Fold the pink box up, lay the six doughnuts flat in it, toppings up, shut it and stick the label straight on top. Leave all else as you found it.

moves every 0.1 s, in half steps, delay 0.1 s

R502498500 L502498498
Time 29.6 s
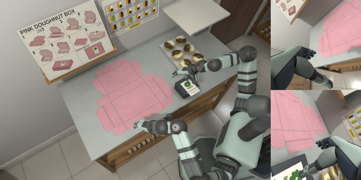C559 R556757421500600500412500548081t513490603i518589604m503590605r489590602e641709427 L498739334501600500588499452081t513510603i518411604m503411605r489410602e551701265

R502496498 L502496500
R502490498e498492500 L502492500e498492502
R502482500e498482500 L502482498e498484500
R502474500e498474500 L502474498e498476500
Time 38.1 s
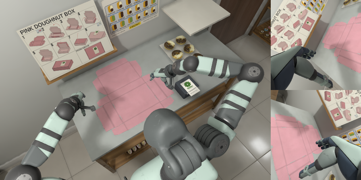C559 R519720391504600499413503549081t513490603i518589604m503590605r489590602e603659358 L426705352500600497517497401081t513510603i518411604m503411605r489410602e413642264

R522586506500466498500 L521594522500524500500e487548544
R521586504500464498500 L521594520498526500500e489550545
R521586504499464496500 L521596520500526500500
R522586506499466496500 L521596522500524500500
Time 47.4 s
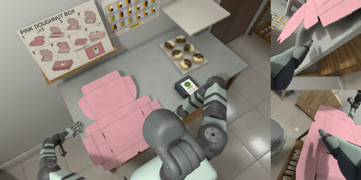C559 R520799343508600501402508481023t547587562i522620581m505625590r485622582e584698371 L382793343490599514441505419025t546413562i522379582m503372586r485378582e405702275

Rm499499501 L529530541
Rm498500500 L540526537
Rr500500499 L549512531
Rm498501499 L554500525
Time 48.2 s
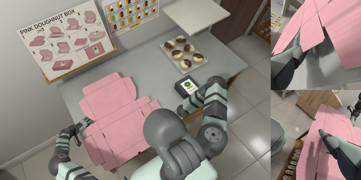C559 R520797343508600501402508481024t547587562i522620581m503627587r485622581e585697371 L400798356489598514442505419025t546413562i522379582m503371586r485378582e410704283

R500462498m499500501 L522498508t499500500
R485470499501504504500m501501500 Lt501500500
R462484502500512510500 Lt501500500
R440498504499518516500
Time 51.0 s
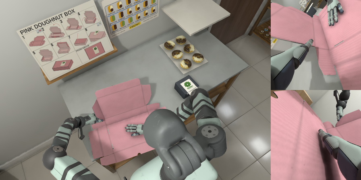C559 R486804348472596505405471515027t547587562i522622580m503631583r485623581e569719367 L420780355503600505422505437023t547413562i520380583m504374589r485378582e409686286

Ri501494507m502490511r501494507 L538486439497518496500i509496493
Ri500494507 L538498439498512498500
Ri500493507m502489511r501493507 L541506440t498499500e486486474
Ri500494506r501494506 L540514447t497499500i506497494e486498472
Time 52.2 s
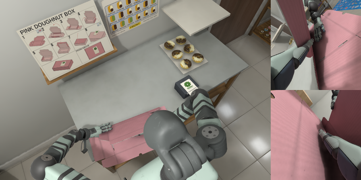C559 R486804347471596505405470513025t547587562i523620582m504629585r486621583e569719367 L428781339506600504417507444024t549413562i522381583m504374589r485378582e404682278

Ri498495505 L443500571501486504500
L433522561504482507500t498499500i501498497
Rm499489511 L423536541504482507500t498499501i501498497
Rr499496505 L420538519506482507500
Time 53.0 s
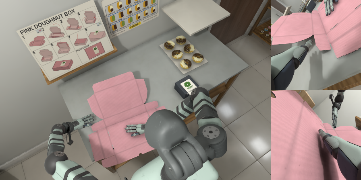C559 R486803349473596504404473507025t547587562i522620581m503629585r485621582e569717368 L397786350499600506428504431021t545412562i522383586m504373589r485378582e409696284

R506512517501478473500m500488512r500494505 L423490436491500498500
R506514517499480474500 L451492431494500499500
R508514517499480474500i498494505r500497502 L482494424496500501500t501500500
R507514515501480475500i498494506r500498502 L518494421
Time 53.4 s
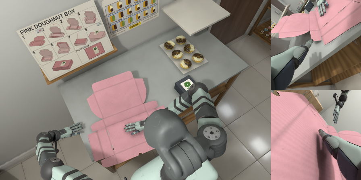C559 R486802352480598502402481491025t547587562i522620582m503629585r485620583e566710371 L383784335500600501428500431023t547413563i522382585m504373589r485378582e405698278

R507514515501482475500i498495505 L540496416t499500500e470434433
R507512515501482473500i499496504 L549496410t498499500e474444426
R508512517503480473500m501488512r500499502 L555498409t497499500m500500499
R508512517503478473500 L563498418500502498500t496498500
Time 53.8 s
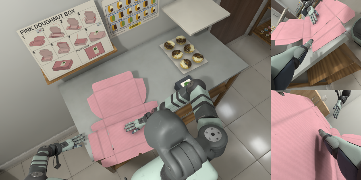C559 R486800356487599501404487477025t547587562i522620582m503629585r485620584e563705373 L391783316499600501428500430022t547413563i522382585m504373589r485378582e399684263

R508512517503480473500i499497503m501488511 L575502427t499500500
R507512515504480473500m501487512r499499501 L586502443t501500500m500496495
R509512514505478474500 L595502454
R510512516505478474500m501486513 L598504459m500496495
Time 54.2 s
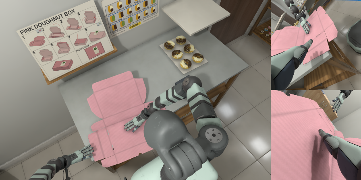C559 R486799359494600501408495461025t547587562i522620582m503630584r485621583e557700374 L408783301500600500428500431022t546412562i522382585m504375590r485378582e398676250

R511512514505482474500 L600504461t501500500
R512514508504490479500r500499501 L602504462e500510471
Ri500498503m502485514r500499500 L603502464e499514478
L602504462
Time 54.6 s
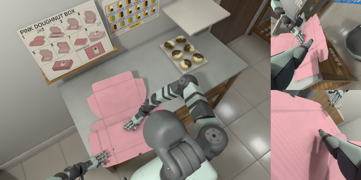C559 R485798361499600501412500452025t547587562i522620582m503630584r485621583e552697374 L430784292500600500428500431022t547413562i522382585m504374589r485378582e398676243

Ri500498502m502484515 L603504464t499500500
Ri500496504r500498502 L602508471
Ri500497503m502483515r500499502 L600512479500498500500t500500501
Ri501498502m503483516 L599520496500496500500t499499500
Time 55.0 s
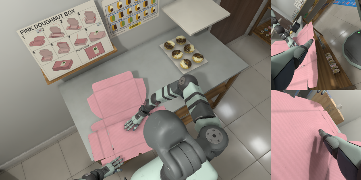C559 R485798361500600501412500452025t547587562i522620582m503630584r485620582e552696374 L452786285500600500428500431023t547413562i522382585m504374589r485378582e397681243

Ri501498501 L600526510500494500500
Rm503483516r499500500 L602530518500494500500t501500500
Ri500499501m502482516r499500500 L590526518500494500500t499500500
Ri500497503m502481517r499500500 L551514510
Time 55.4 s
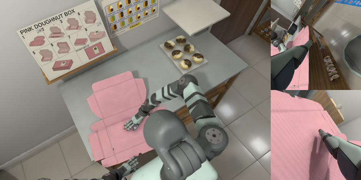C559 R485798362500600501412500452026t547587562i523620581m504631583r485621582e552696374 L476792287500600500431499427023t547413562i522382584m504374589r485378582e401702263

Ri500497503 L515504501t498499500
Rm502480517 Lt499500500
Rm502480518 Lt501500500i500498497
Rm502480517 Lt501500500
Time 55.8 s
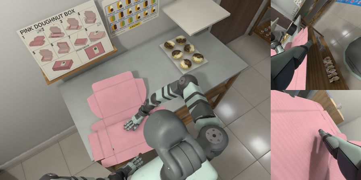C559 R485798361500600501412500452025t547587562i523619582m504630584r485621582e552696374 L478792287500600500432500427022t546412562i522382584m504374589r485378582e402704264

Rm502480517
Rm502479518 L502500502
L502502502
Ri500499502
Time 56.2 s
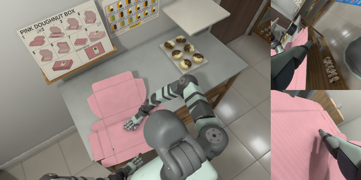C559 R485798361500600501412500452025t547587562i523619582m504630584r485621582e552696374 L478792288500600500432500427022t547413562i522382585m504374589r485378582e402704264

Rm502479518 L500500500
Rm502478518
Ri500500501r501500500
L491522496500506500500
L478552492500514500500
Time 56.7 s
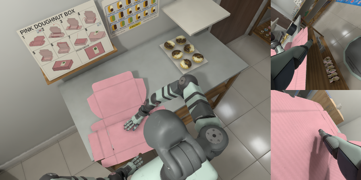C559 R485798361500600501412500452025t547587562i523620583m504630584r485621582e552696374 L478793288500600500431500427022t547413562i522382585m504374589r485378582e402704264

Ri500500499m502477519 L473560497500514498500e504514501
L471550506500512498500e505510505
L470528523
L472506543502500500500
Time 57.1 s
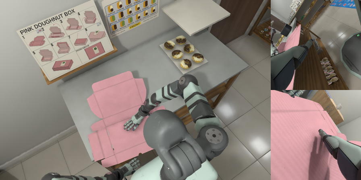C559 R485798361499600501412500452025t547587562i523619583m504629585r486621582e552696374 L472805288501600500425500434022t547413562i522382585m504374589r485378582e403706265

L480484541500496502500
Rm503477519 L485462534497494505500r497499499
Ri501502498 L488444531493494508500r493501501
Ri501502497m506478518 L490434531492496510500r491501501
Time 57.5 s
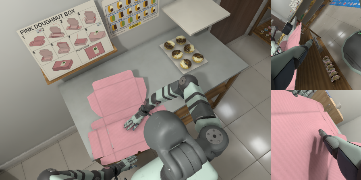C559 R485797362499600502412500453024t547587562i522619584m499628586r486621582e552696374 L468800294499600498425498434022t547413562i522382585m504374589r493380584e402701268

Ri501502497 L488438539492496510500r490498497
Rm509478518 L483446546490496510500r490496495
Ri500501498m510478517 L481464555490496510500r493496495e516446546
Rm508478517 L480482559491498508500r495497496
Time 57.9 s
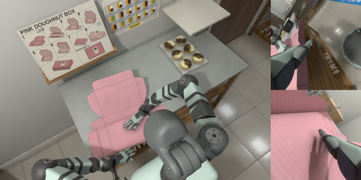C559 R485798362499600501412500453024t547587562i522619583m499629586r486621582e552696374 L465788302491599492426488434022t547413562i522382585m504374589r485380584e403687275

Rm509477517 L479502555493498508500
Ri500502497m509478517 L483516546495496507500r493498496
Rm510478517 L488516531r493498496
Ri500502496m510477517 L492508512r493499497
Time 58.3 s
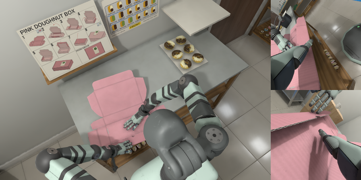C559 R485797362499600501412500453024t547587562i522619583m500628586r486621582e552696374 L461789311486598487426481435022t547413562i522382585m504374589r487378581e407682284

Ri500502496m511477517 L493506506
Ri500502496 L493504504
Ri500503496m511477517 L491502504
Ri500502497m512477518 L490502502m499498497r490501500
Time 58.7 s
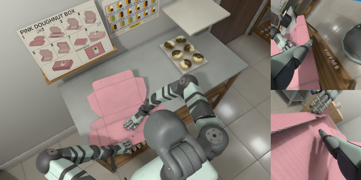C559 R485797362499600502411500453024t547587562i522620583m501628586r486621582e552696374 L460790311487598488426482435023t547413562i522382584m504373588r488376578e407683284

Ri500501498m512477518 L490502502m499498496r490501501
Rm512477518 L490502502m499498496r489502503
Ri500501499m513477518 L490502500m499498496r489504504
L490502500m499498495r489504504
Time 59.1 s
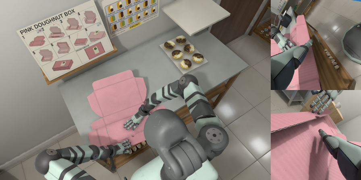C559 R485798363499600502411500454024t547587562i522619583m502629586r486621582e552696374 L459790311486598488426482435023t547413562i522382584m504373588r486373575e407682283

Ri501501498 L490502500m498498495r490505505
Ri501502497m513477518 L490502500m499499498r491506506
L490502500m500500501r491507508
Ri500501499 L489504498
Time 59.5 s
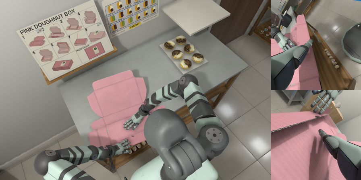C559 R485798363499600502411500454025t547587562i523620582m503629585r486621582e552696374 L458790311486598488426482435024t547413562i522382584m503370584r484374575e406682282

Ri500502498m512477517 L497492484r492508509
L506476468496496503500
Ri500502497m512477517 L509472447498498500500r495509509
Ri500501498m512476518 L510478432503502495500r498507507
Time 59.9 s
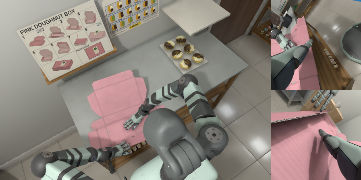C559 R485798363499600501411500454026t547587562i523621581m504629585r486621582e552696374 L458786307486598488426481435024t547413562i522381584m503371586r477379582e405680280

L505488423506508491500r500505505
L493498418508512490500r504499499e471518398
Ri500501498 L470504433507514492500i500500499r506495495
Rm509476518 L442506457502518498500r506494495
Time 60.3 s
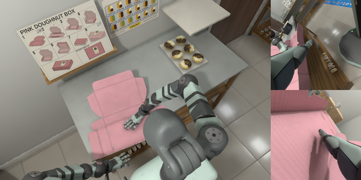C559 R485798363499600501411500454025t547587562i523620582m506629585r486621582e552696374 L457785290492599493421489439024t547413562i522381584m503371586r479384587e399681262

L421508474498520502500r505496497
Ri500501498 L414510479497520505500i501497496
Rm507477518 L412508481497520505500r502500499
L414508481497520505500
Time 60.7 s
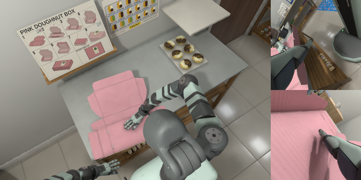C559 R485798362499600501411500454024t547587562i522619583m507629586r486621582e552696374 L437787284489599495412488454023t547413562i522383585m503371586r485379582e398675250

Rm506477518 L440506486498514502500
L476502495r500499500
Ri500501497m505477518 Lr500500501
Ri500502497 Lr500500501
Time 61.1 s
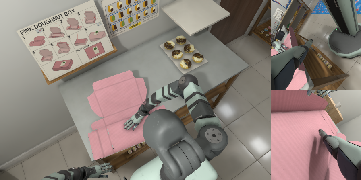C559 R485798362499600501411500454024t547587562i522619583m506629586r486621582e552696374 L429787282488599495410487459023t547413562i522382585m503371586r485378581e398673249

Ri500502496 L502500500
Ri501502496m505477518
Ri501502496 Lr500499498
Ri500500499m505477518 L502500500
Rm505477518
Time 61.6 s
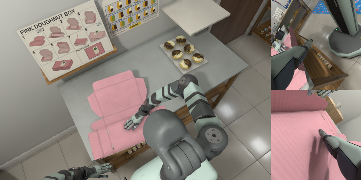C559 R485798362499600501412500453025t547587562i522620583m505629586r486621582e552696374 L429787282488599495410487459023t547413562i522382585m503371586r485378582e398673249

Ri500501498m504477518 Lr500499499
Lr500498498
Ri501502497 Lr500499498
Ri501502497 Lt501501500
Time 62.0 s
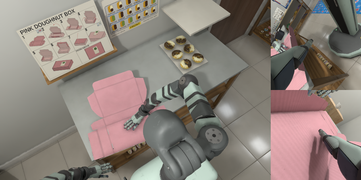C559 R485798362499600501412500453024t547587562i522619583m504629586r486621582e552696374 L429788282488599495410487459023t547413562i522382585m503371586r485378582e398673249

Ri501502496m505477517 Lt514511504i499499499m500501501r500499499
Ri501502496 Lt525536517i497503502m500503502r501500499
Ri501502496m504477517 Lt515564530i496505504m500512505r502504502
Ri500500499 Lt483584530i497507504m500516504r503509504
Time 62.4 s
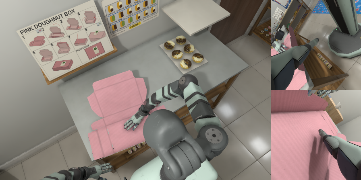C559 R485798362499600501412500453024t547587562i522620583m504628586r486621582e552696374 L429788282488599495410487459051t570445579i519386589m503377590r486381584e398673249

Rm504477518 Lt446584512m500510501r503506502
Ri500501499m504478517 Lt451554500
Ri500502498 Lt468529490m500502499r501502501
Lt487512492m500502500
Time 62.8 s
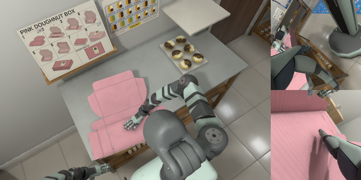C559 R485798362499600501412500453024t547587562i522620583m503628586r486621582e552696374 L429788282488599495410487459081t518526595i518390590m503388591r489387587e398673249

Ri500502497m505478518
Lt496502497
Rm505477518 L495500507498502500500t499501499
Ri500501498m505477518 L476502532498504500500
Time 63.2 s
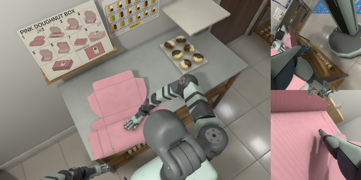C559 R485798362499600501412500453025t547587562i522620582m503629585r486621582e552696374 L429788282488599495410487459081t512531589i518390590m503389591r489389588e398673249

R515518495 L458506556500504500500
Ri501501498 L457506568500504500500
L464506573e507514552
Ri500500499 L479506576e509516551
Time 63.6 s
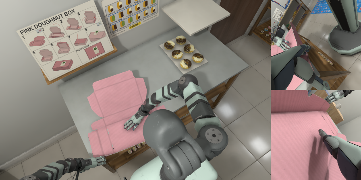C559 R485797362500600501412500453024t547587562i522619583m504628586r486621582e552696374 L421789295488599495408486462081t512531589i518390590m503389591r490389588e399674259

Ri500501498 L497504576e511518553
Ri500502497 L520502576
Rm505479517 L537500568
Ri500502496 L553498556
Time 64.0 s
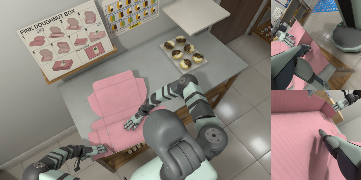C559 R485797362500600501412500453024t547587562i522619584m504628586r486621582e552696374 L422790311488599494408486462081t512531589i518390590m503389591r490389588e401678270

Ri500502496 L566498543
Ri501502496 L576500523
Ri501502495 L575502505
Ri500501498 L563502491
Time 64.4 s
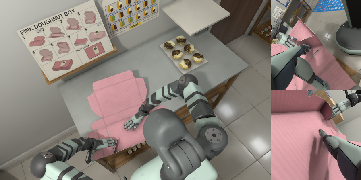C559 R485797362500600501412500453025t547587562i522620583m504629586r486621582e552696374 L437790319487599494408486462081t512531589i518390590m503389591r490389588e405679279

L548502484
L524500489
hold
hold
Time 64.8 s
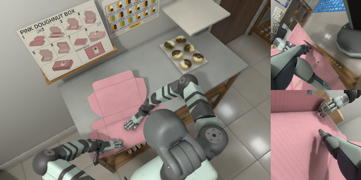C559 R485797362500600501412500453025t547587562i522621581m503629586r486621582e552696374 L445790317487599494408486462081t512531589i518390590m503389591r490389588e406679282

L486500503
L451498508e493502487
L416494509e489496478
L402492498e485496468
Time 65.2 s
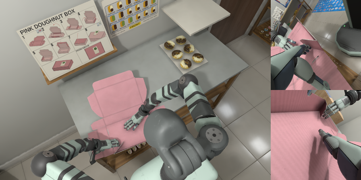C559 R485797362500600501412500453025t547587562i522621581m504629585r486621582e552696374 L435790318487599495408486462081t512531589i518390590m503389591r490389588e405679279

L399488488500498500500e485496466
L400480492500496500500e491488475
L405476503500496500500e495494485
Rm506478517 L412478520500494500500e500504502
